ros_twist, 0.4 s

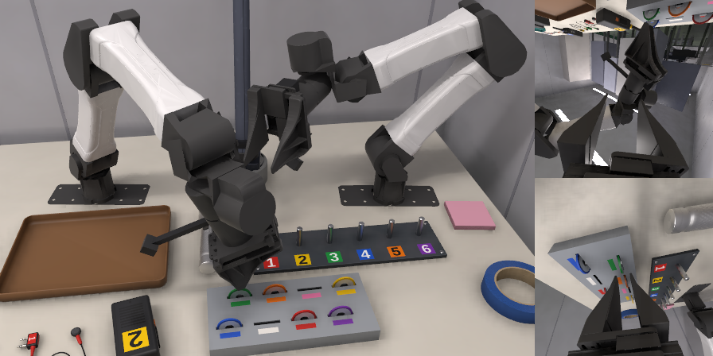R 352 10 61, -9 39 -92, -99 -14 3, 20. L 220 45 187, 84 -53 -12, 54 84 9, 51. Camera 878 66 627, -81 -2 -58, -2 100 -1

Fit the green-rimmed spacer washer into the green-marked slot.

right_twist: {linear: {x: 0.014, y: -0.065, z: 0.140}, angular: {x: 0.02, y: -0.03, z: -0.01}}
right_gripper: {position: 0.020}
left_twist: {linear: {x: 0.000, y: 0.000, z: 0.000}, angular: {x: 0.00, y: 0.00, z: 0.00}}
left_gripper: {position: 0.051}
